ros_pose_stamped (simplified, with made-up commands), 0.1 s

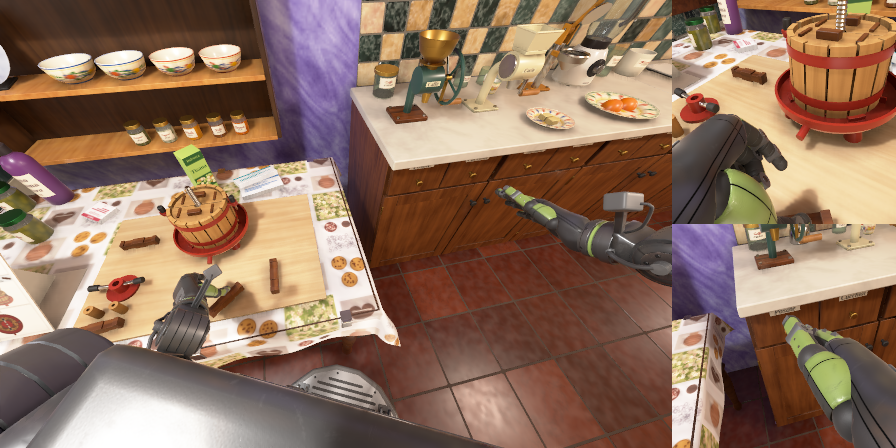R 459 -241 286, 7 67 -74, 99 -10 1, 28, tips 55 104 74, 26 141 100, 5 154 102, -18 145 97, -40 123 85. L 282 378 99, 53 -5 -85, -24 -97 -9, 28, tips 15 -17 125, 15 -76 125, 7 -43 75, -10 -40 66, -21 -39 60. Base. Camera 93 15 675, 61 14 -78, 22 -98 0
right_pose: {position: {x: 0.4586, y: -0.2411, z: 0.2859}, orientation: {x: -0.691, y: -0.627, z: -0.270, w: 0.239}}
right_gripper: {position: 0.0284}
right_thumb: {thumb_x: 0.0551, thumb_y: 0.1041, thumb_z: 0.0743}
right_index: {index_x: 0.0264, index_y: 0.1411, index_z: 0.1001}
right_middle: {middle_x: 0.0047, middle_y: 0.1539, middle_z: 0.1015}
right_ring: {ring_x: -0.0176, ring_y: 0.1448, ring_z: 0.0973}
right_little: {little_x: -0.0397, little_y: 0.1229, little_z: 0.0850}
left_pose: {position: {x: 0.2820, y: 0.3783, z: 0.0992}, orientation: {x: -0.953, y: 0.129, z: -0.275, w: 0.009}}
left_gripper: {position: 0.0276}
left_thumb: {thumb_x: 0.0152, thumb_y: -0.0172, thumb_z: 0.1245}
left_index: {index_x: 0.0145, index_y: -0.0765, index_z: 0.1250}
left_middle: {middle_x: 0.0065, middle_y: -0.0431, middle_z: 0.0747}
left_ring: {ring_x: -0.0099, ring_y: -0.0404, ring_z: 0.0661}
left_little: {little_x: -0.0214, little_y: -0.0395, little_z: 0.0595}
base: {forward: 0.0000, left: 0.0000, turn_left: 0.000}

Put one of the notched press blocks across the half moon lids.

right_pose: {position: {x: 0.4585, y: -0.2414, z: 0.2856}, orientation: {x: -0.692, y: -0.626, z: -0.269, w: 0.239}}
right_index: {index_x: 0.0264, index_y: 0.1436, index_z: 0.0961}
right_middle: {middle_x: 0.0048, middle_y: 0.1538, middle_z: 0.1015}
right_ring: {ring_x: -0.0179, ring_y: 0.1439, ring_z: 0.0979}
right_little: {little_x: -0.0396, little_y: 0.1228, little_z: 0.0848}
left_pose: {position: {x: 0.2590, y: 0.3818, z: 0.0815}, orientation: {x: -0.935, y: 0.178, z: -0.305, w: -0.039}}
left_gripper: {position: 0.0278}
left_thumb: {thumb_x: 0.0153, thumb_y: -0.0170, thumb_z: 0.1246}
left_index: {index_x: 0.0151, index_y: -0.0772, index_z: 0.1253}
left_middle: {middle_x: 0.0066, middle_y: -0.0431, middle_z: 0.0748}
left_ring: {ring_x: -0.0099, ring_y: -0.0402, ring_z: 0.0659}
left_little: {little_x: -0.0209, little_y: -0.0395, little_z: 0.0587}
